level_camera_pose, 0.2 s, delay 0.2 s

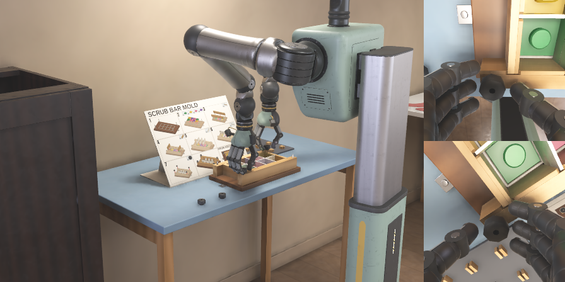R 224 716 2364, -2 100 2, -98 -1 -18, 36, tips 0 -27 145, 23 23 147, 0 27 147, -23 23 147. L 113 716 2077, 0 100 -2, 79 1 61, 35, tips 0 26 145, 23 -23 146, 0 -27 147, -23 -23 146. Base. Camera 1638, 0 28 96, 100 1 0
R556679841498600502402499482036t500500500i500500500m500500500r500500500 L528679769500600498579501561035t500500500i500500500m500500500r500500500 B500500500

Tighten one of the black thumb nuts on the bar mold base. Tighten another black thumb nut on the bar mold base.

R556679842498600501456499410035t500499500i500502500m500498499r500501500 L528679769501600498500502600035t500501500i500499500m500501500r500499500
